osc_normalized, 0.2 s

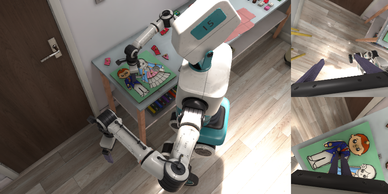R 457 -149 31, 0 0 -100, 46 -89 0, 10. L 349 404 267, 0 0 -100, 0 -100 0, 128. Base. Camera 83 754 1304, 17 -52 -84, -96 -28 -2

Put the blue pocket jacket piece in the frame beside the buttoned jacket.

[0.000, 0.000, 0.000, 0.000, 0.000, 0.000, 0.58, 0.000, 0.000, 0.000, 0.000, 0.000, 0.000, -1.00, 0.000, 0.000, 0.000]
